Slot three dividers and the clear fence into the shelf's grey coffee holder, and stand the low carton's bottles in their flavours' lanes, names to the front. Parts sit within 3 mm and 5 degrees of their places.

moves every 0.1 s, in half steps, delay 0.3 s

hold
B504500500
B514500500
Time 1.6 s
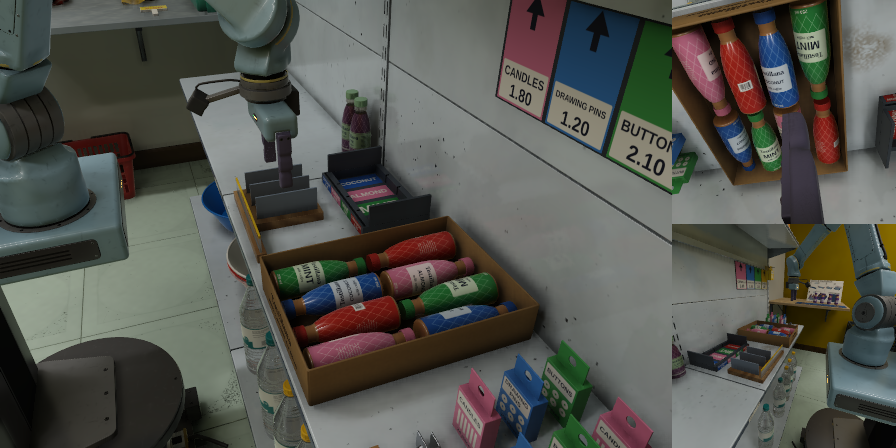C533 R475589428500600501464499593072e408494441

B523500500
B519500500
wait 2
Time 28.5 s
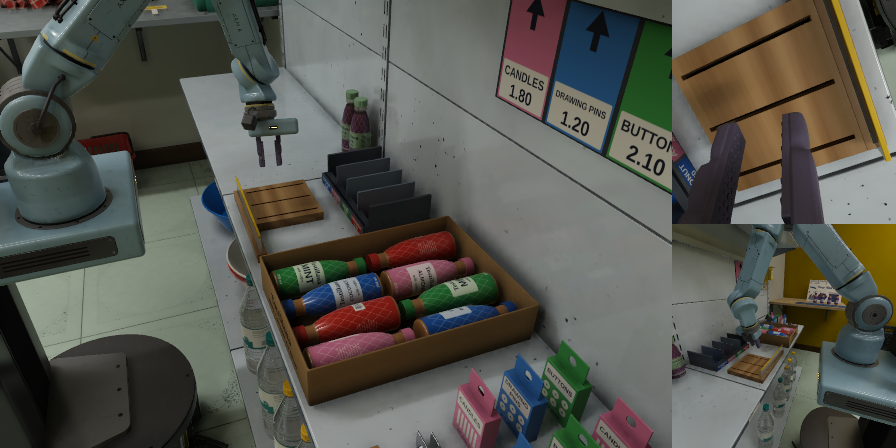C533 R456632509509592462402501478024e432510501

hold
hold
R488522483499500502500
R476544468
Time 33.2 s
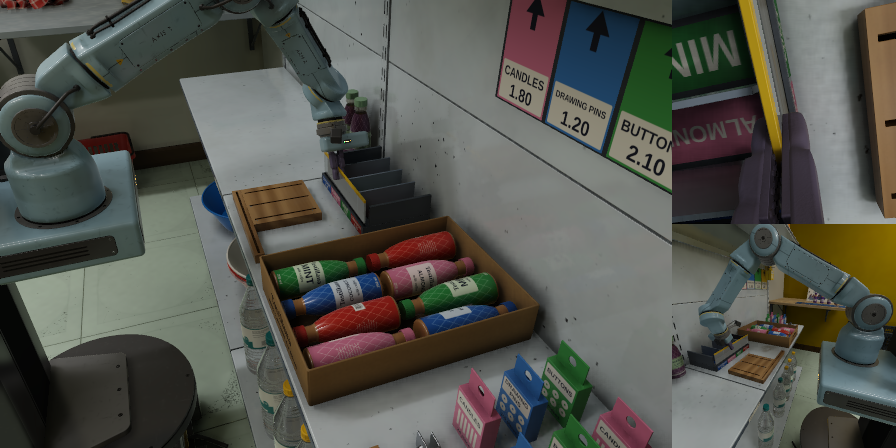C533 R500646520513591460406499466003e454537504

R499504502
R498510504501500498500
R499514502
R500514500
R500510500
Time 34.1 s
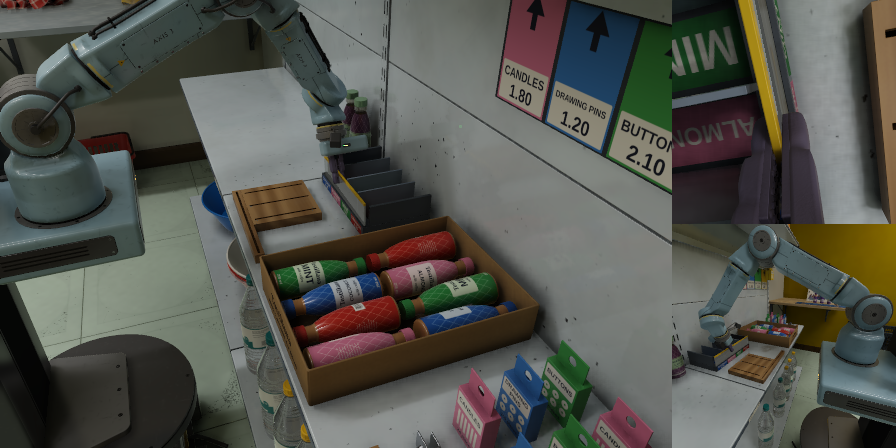C533 R499649521514591460406500466003e455539505

R500518500
R500524500
R501520498
R501514498
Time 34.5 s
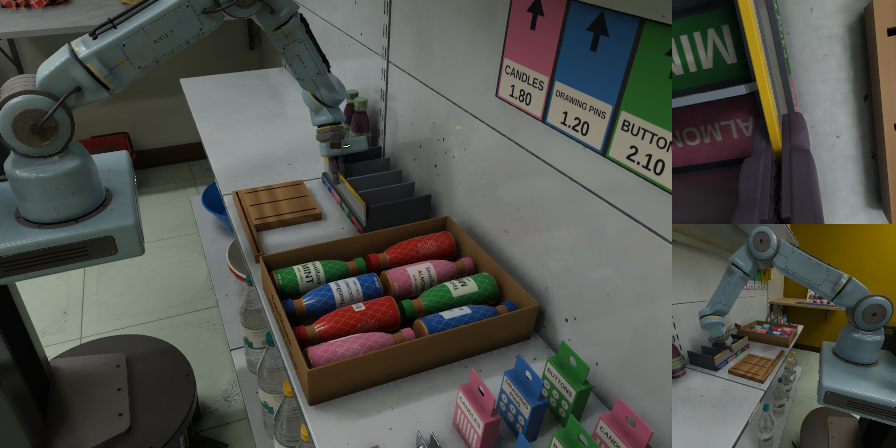C533 R499650521515590460406500466003e455539506

hold
hold
hold
R500504500498500499510
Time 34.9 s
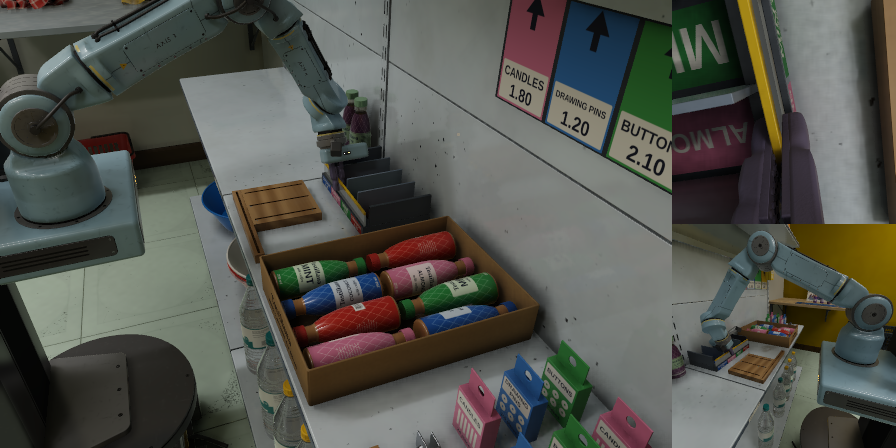C533 R499653521514591462406500466003e456542505

R500502500498500499508
R500502500
hold
R498486499
R496462498
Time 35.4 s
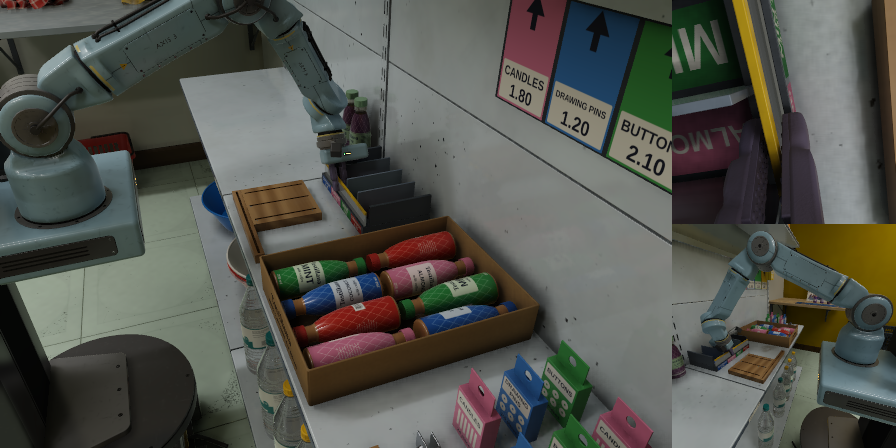C533 R499654521514591461406500466014e456542506

R494440495502508501527
R493428487506522501500
R497440467510538498500
R499466439513548496500
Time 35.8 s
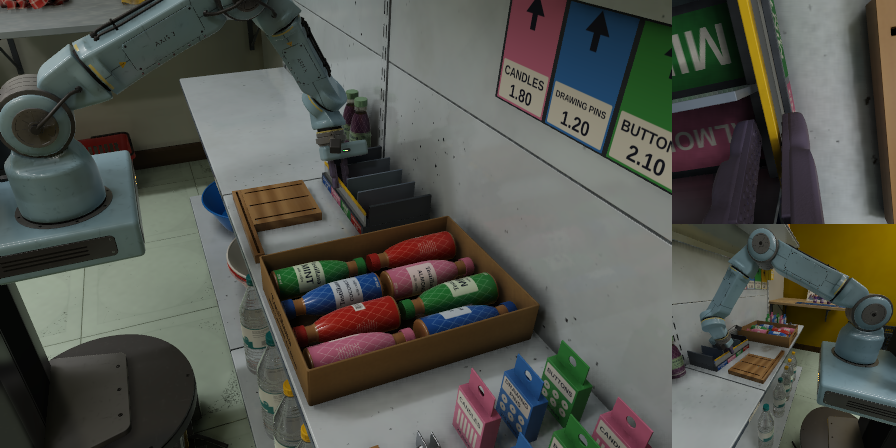C533 R499650520514591461406500466014e455539505

R501490418514552494500
R502498411514554494500
R503500410514554494500
R504502408515554492500
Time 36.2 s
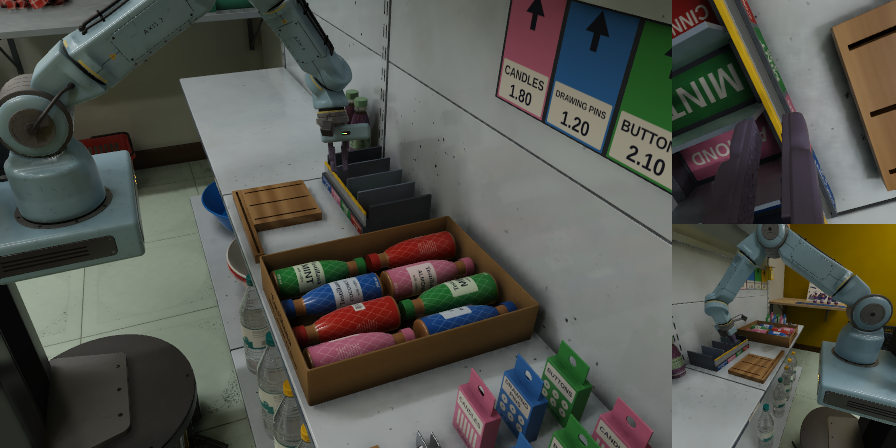C533 R498638510505594466400504497016e453528492

R504502408515554492500
R505502411513552491500
R505500411513552491500
R505498411514552494500
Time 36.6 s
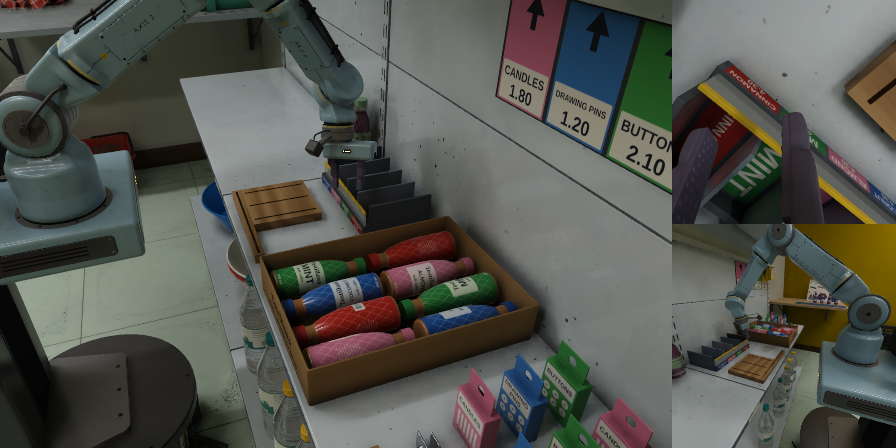C533 R499638490498597477408507539041e454524477

R506500409514554494500e495496417
R506502409515554492500
R505500415515550492500
R504500421513544493500
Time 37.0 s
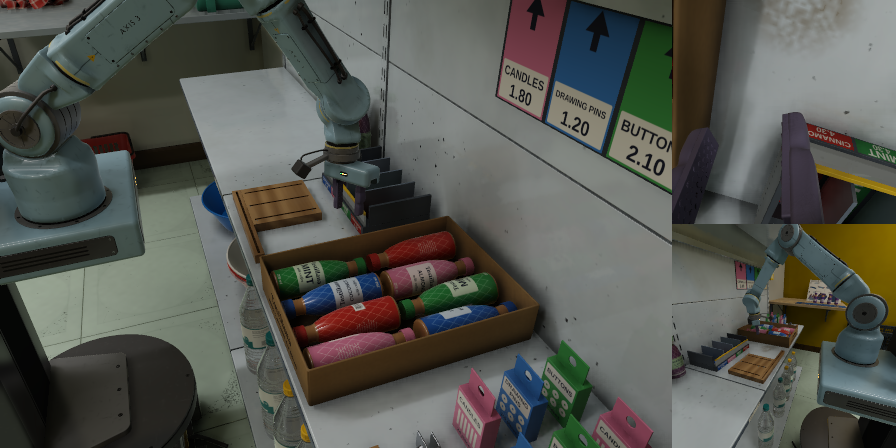C533 R500638473496599487428507569041e454523465

R503500445507532495500
R503500477504514497500
hold
hold
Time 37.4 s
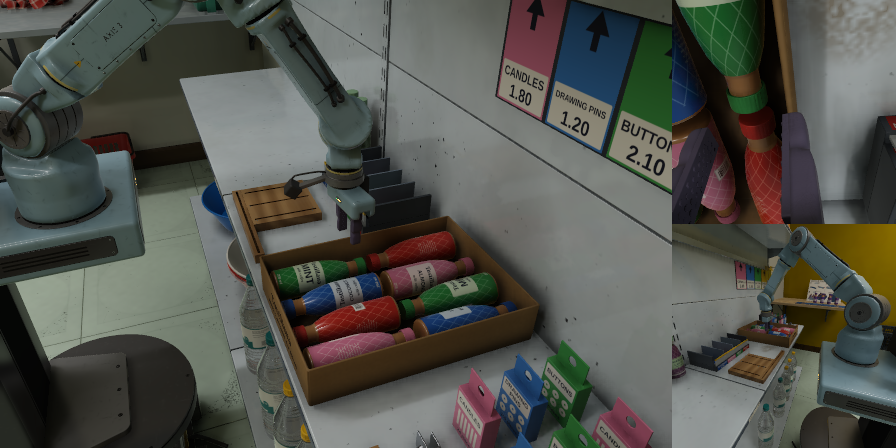C533 R502638453500600499462501593041e451522446

hold
hold
R512526506
R525552513
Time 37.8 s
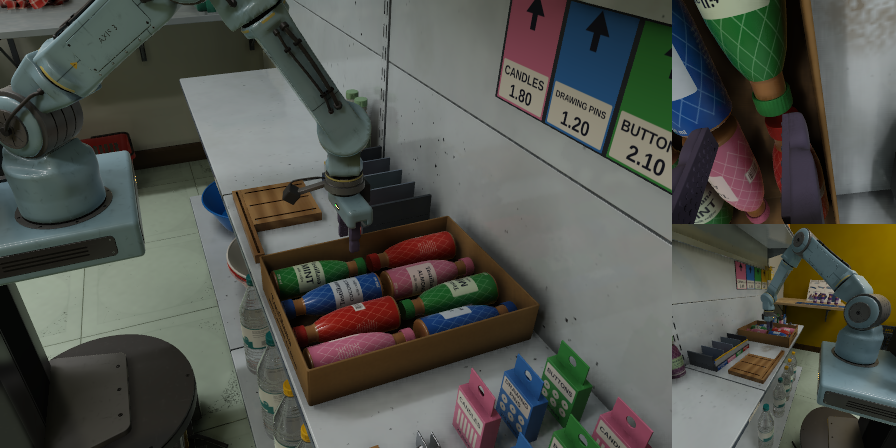C533 R502638451500600500465500594041e451522446

R527564514
R520562510
R511558505
R504550502
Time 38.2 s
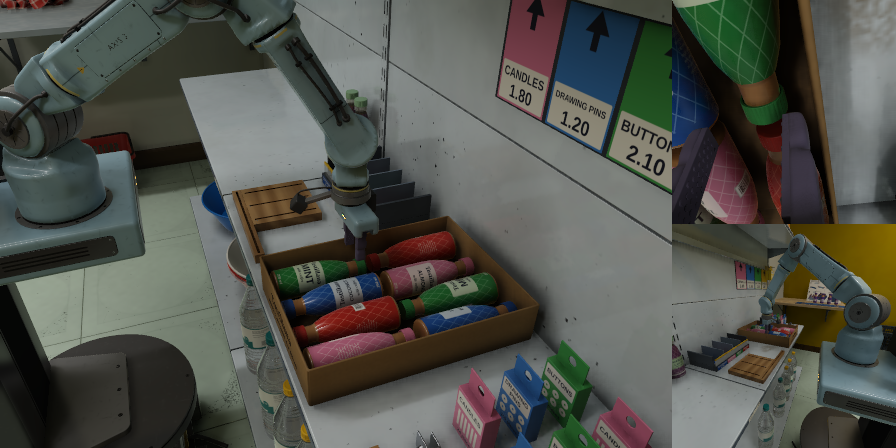C533 R505645453500600500465500594041e455527447

R501534498
R501518494
hold
hold
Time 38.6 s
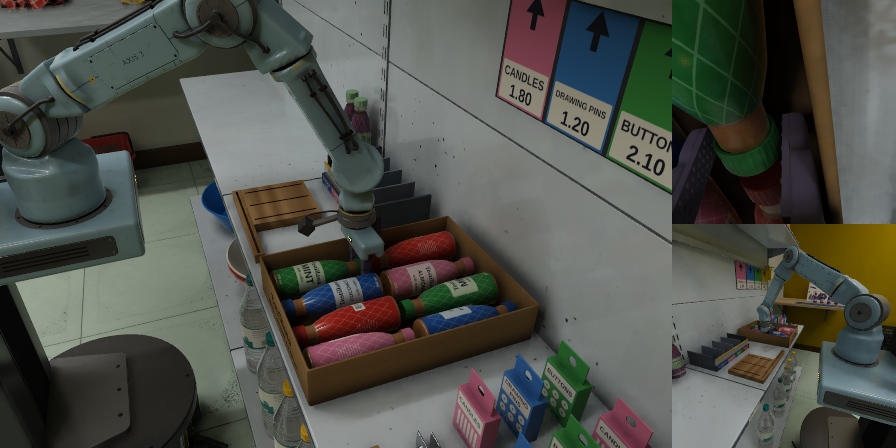C533 R507657454500600500465500594041e462537448

R500500500500500500489
hold
hold
hold
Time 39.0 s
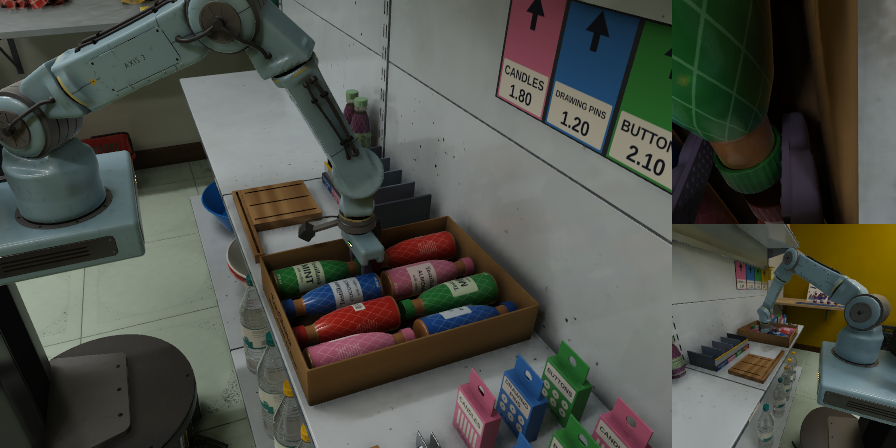C533 R507658453500600500465500594039e462539448

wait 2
R500476500501500498500
R500448500503500495500
R493422496504500488500
R481410493505500485500
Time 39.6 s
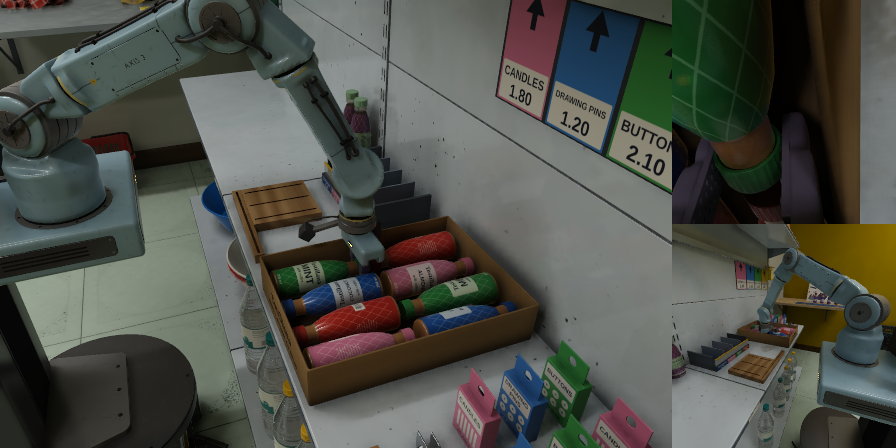C533 R507658453500600500465500594032e462538447

R465404489505500485500
R456406485505500485500
R464418486505500485500
R472440488507500486500
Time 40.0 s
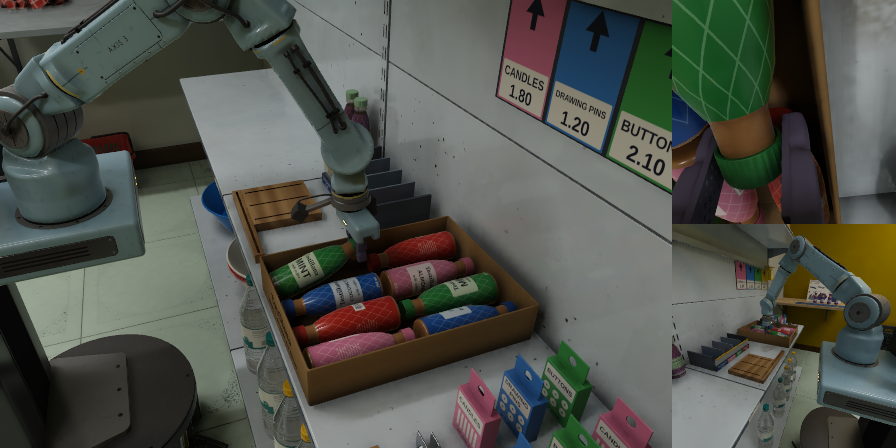C533 R506643453508600503465500594032e454526445

R456466485505500489500
R434488475503500490500
R424500473
R427508472
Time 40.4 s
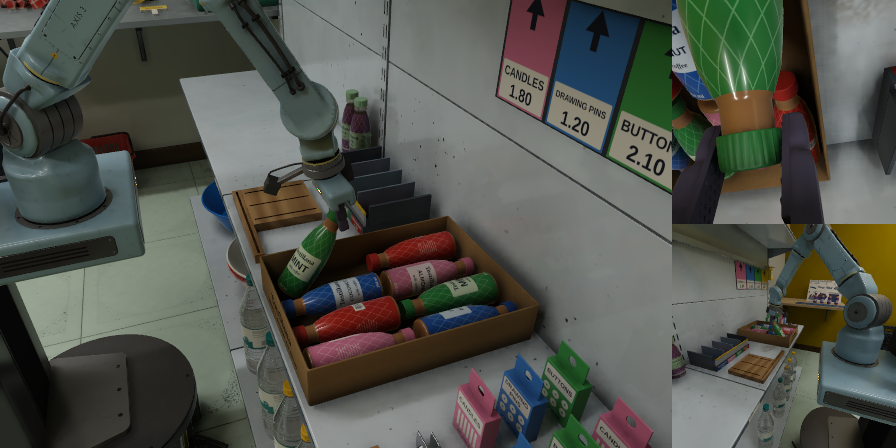C533 R498626450520598508466500594032e438511440

R454498484
R481476493501500503490
R496438498500498500490
R498410499500500500490
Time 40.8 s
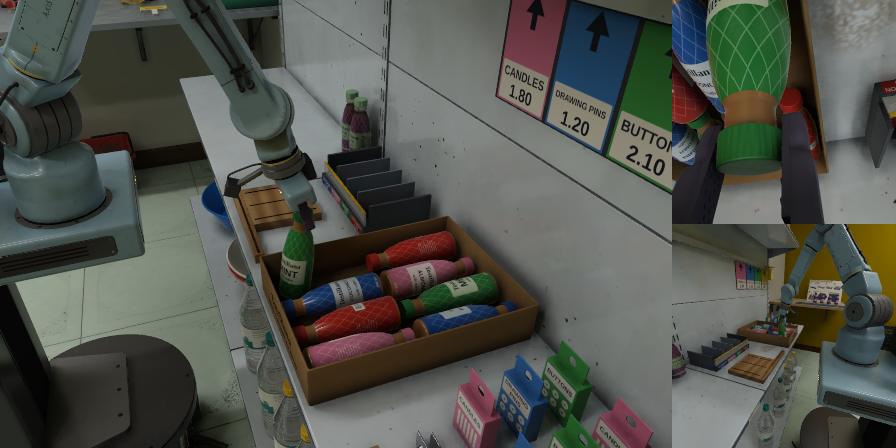C533 R481623444525596509466501594032e427503435

R500410500
R502428501
R502460501
R500488500
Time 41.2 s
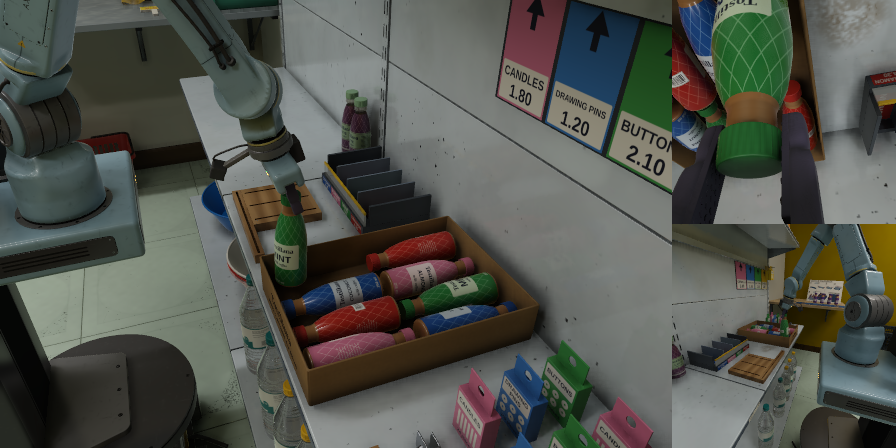C533 R480609443524597509466500594032e414496436

hold
hold
R519500530500504500500
R537500559501510498500
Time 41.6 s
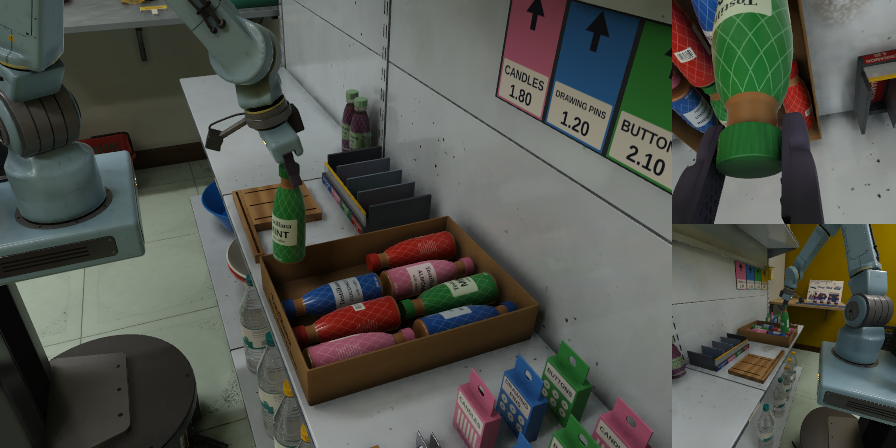C533 R480602443524597509466500594032e411494437

R553500581499514497500
R559498588499518497500
R560498593499518497500
R562498594499518497500e547518562
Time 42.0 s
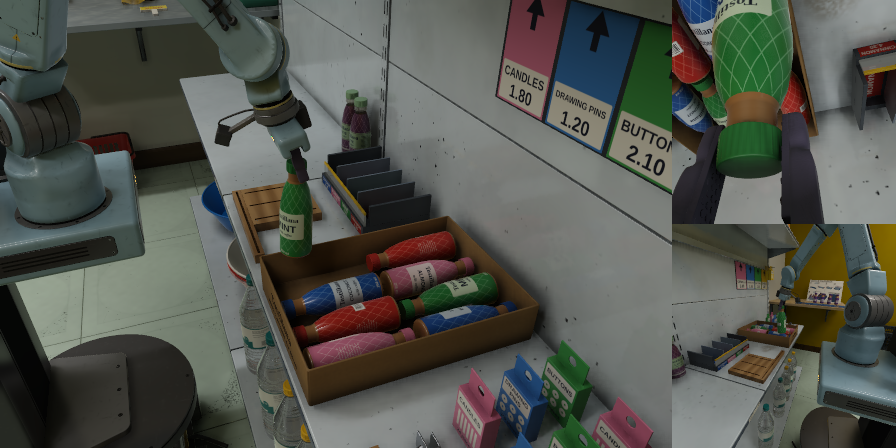C533 R484602450525596509469499595032e414494441

R564496595502518496500e545522561
R563498597502520496500e544524567
R563498597499520497500
R562498594499518497500
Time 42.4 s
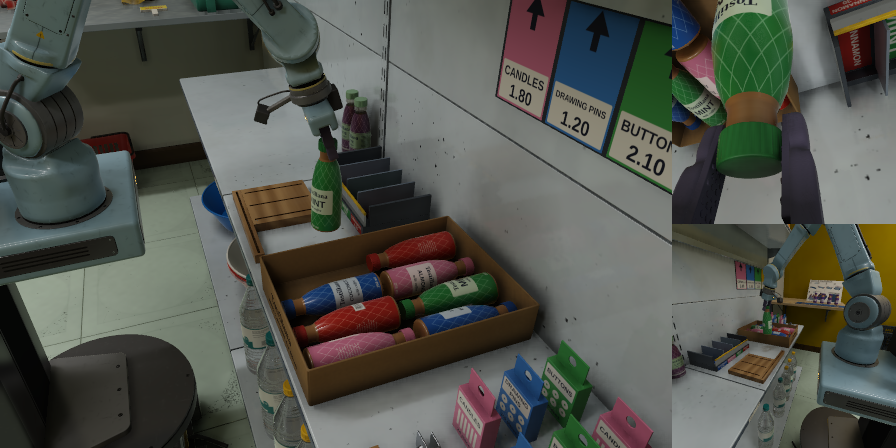C533 R499602472528596504484500599032e428499458

R564498595500518496500
R564500595502518496500
R562502594501518498500
R561504592499518497500
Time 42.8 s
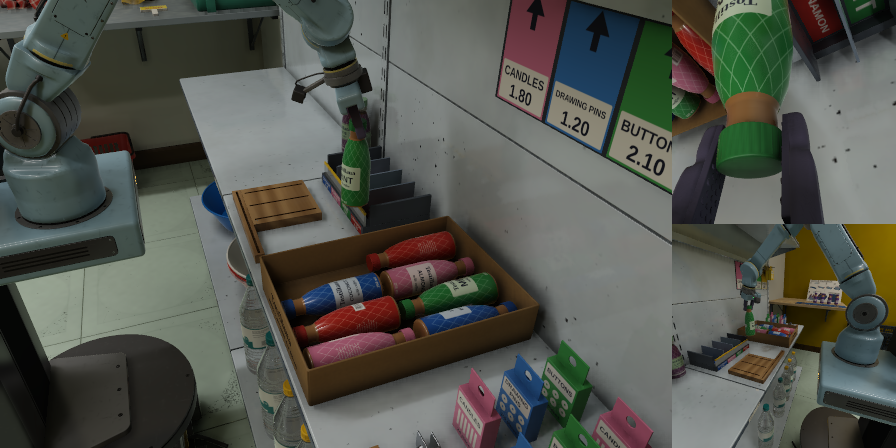C533 R513602494530595500498500600032e437506474

R551504580500516496500
R540504563500512496500
R521500533
R507498513500502500500
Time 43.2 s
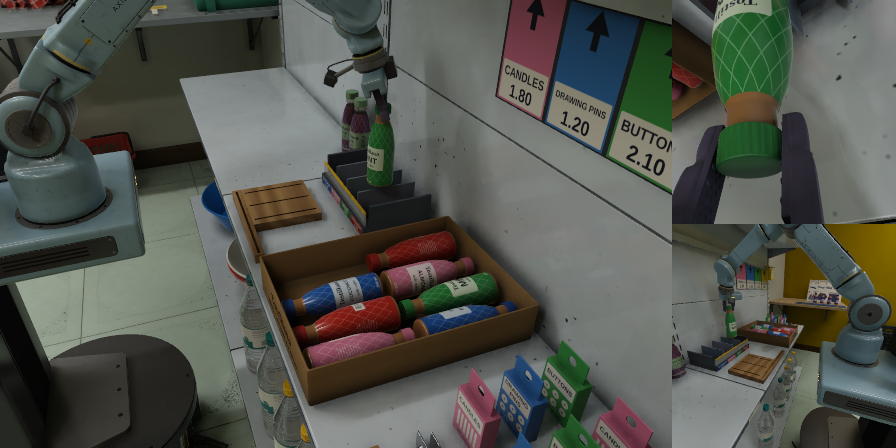C533 R526603512531595496511500599032e444514486

hold
hold
R503518499500498500500
R504536500
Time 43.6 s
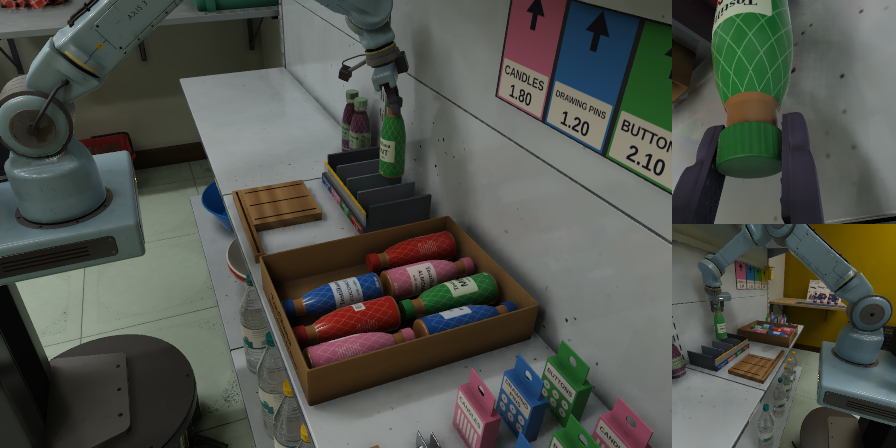C533 R531604521532595495516500599032e447521493

R504552500
R502556501
R500560500
R498552499
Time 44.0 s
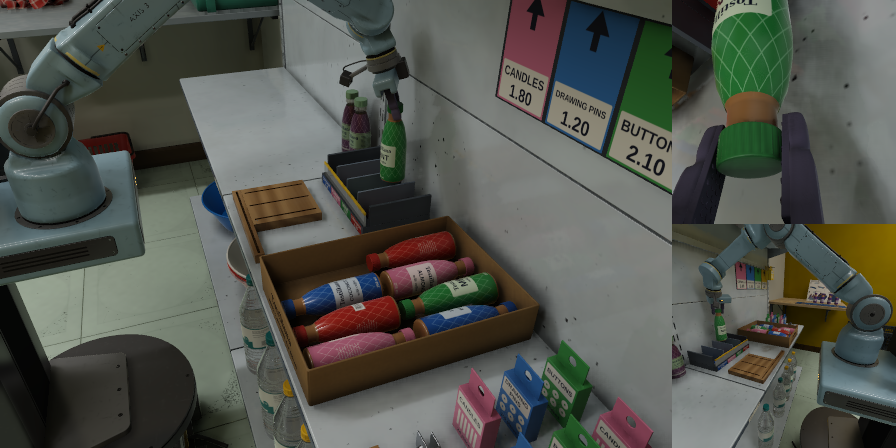C533 R532608521532595495516500599032e449523493

R498540499
R500528500
R500514500
hold
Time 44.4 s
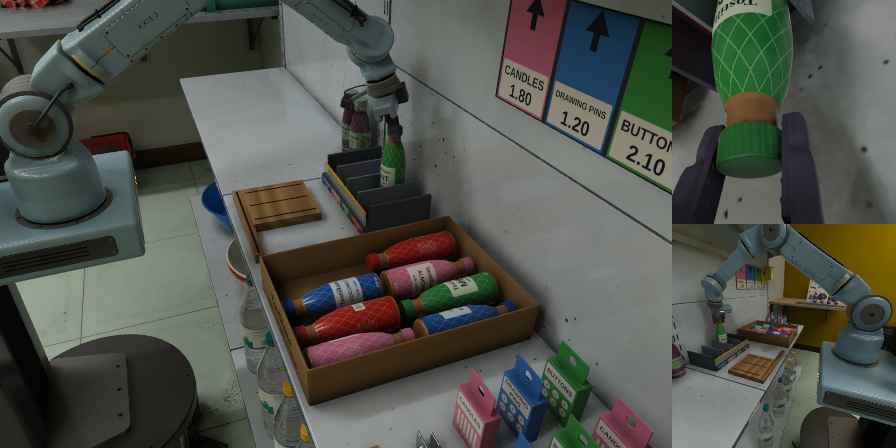C533 R532622521532595495516500599032e453529496

hold
R498504499500498500510
hold
hold
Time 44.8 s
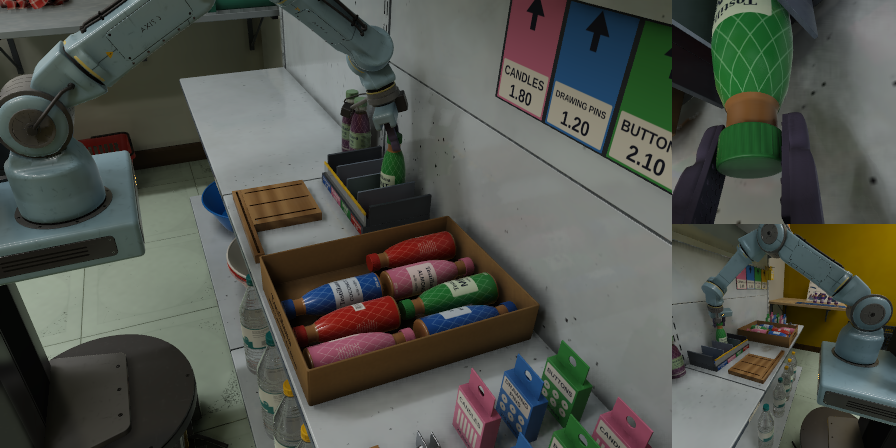C533 R532624521532595495516500599032e453530496

R500500500
R500496500
R496474504
R493452501
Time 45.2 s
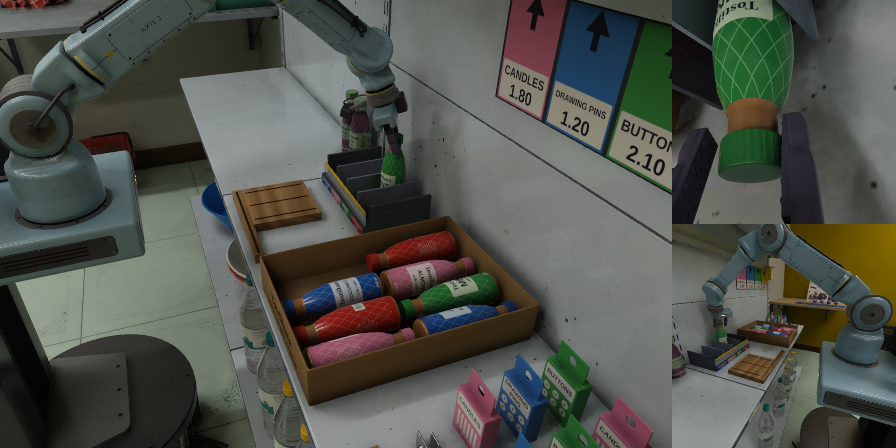C533 R532625521532595495515500599042e453530496

R499450466500494500500
R512462423500488500500
R521480396500482500500
R524494387500480500500
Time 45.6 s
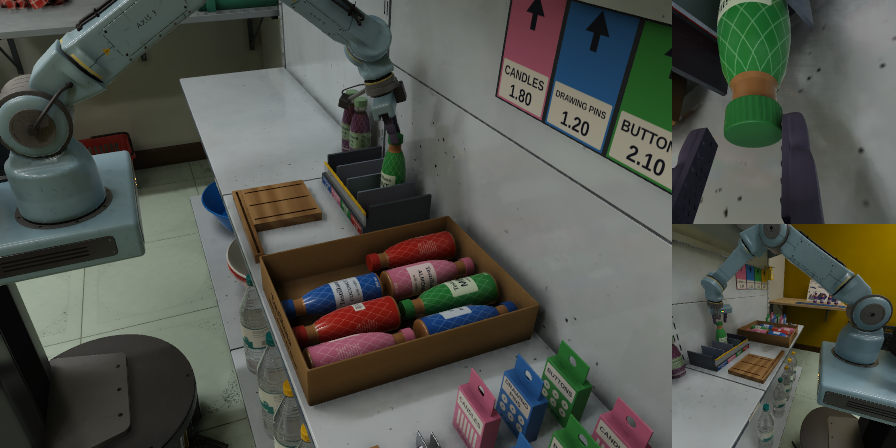C533 R531618520532594496514500599042e451527496

R526500383500480500500e517500401
R527500381500480500500
R526508383500480500500
R526520387500480500500
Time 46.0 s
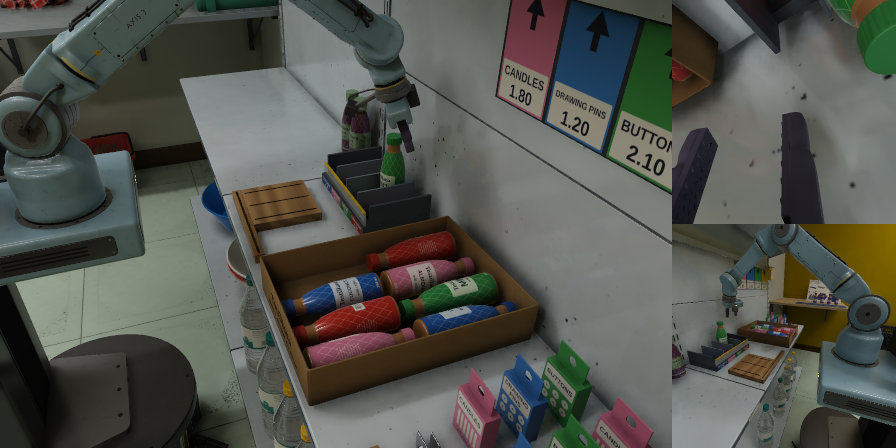C533 R536614498533594500501500600042e452522480

R523542393500478500500
R520564407501478498500
R520582416501480498500
R517586426500482500500
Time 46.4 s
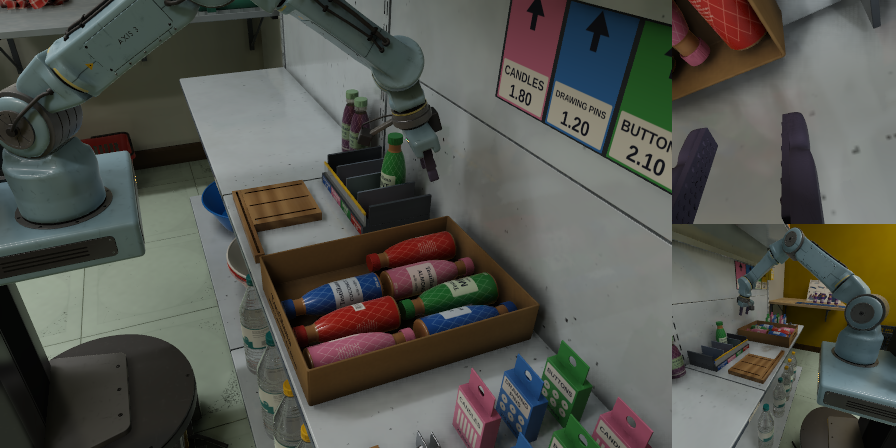C533 R542618470533594506483500599042e457528453

R514576437498484499500
R511558452499488497500
R505532473501492498500
hold
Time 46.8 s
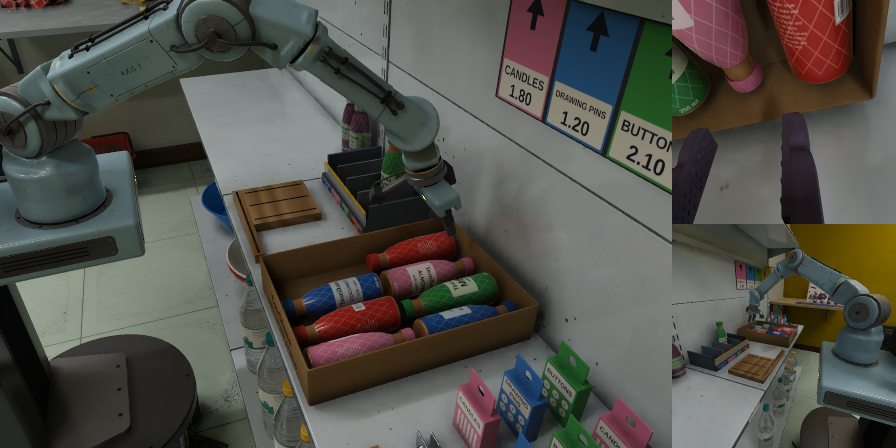C533 R546635454532594510470500595042e461539441

hold
R500500500
R502502501
R514516507
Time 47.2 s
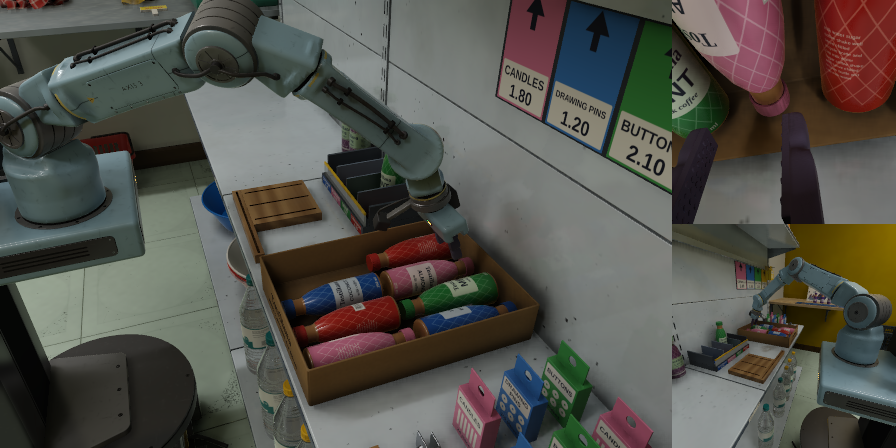C533 R547640450532594512465500594042e463547435

R533536515
R540550518
R537552516
R530550511
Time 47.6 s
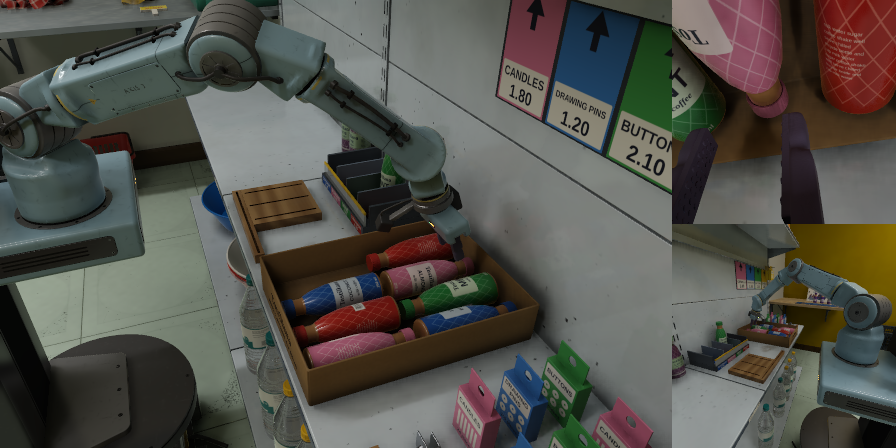C533 R550644451532594512465500594042e465552437

R522548509
R514534503
R508518497
R504506497
